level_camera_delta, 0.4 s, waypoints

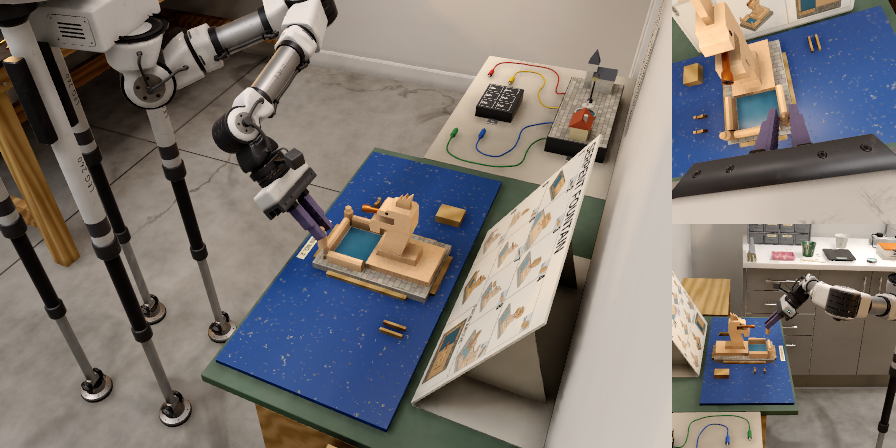R -59 704 799, 59 75 -30, -44 -1 -90, 16. Base. Camera 807, -3 66 75, 100 5 0

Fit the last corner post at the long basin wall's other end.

R501516508500500501499 B500500500
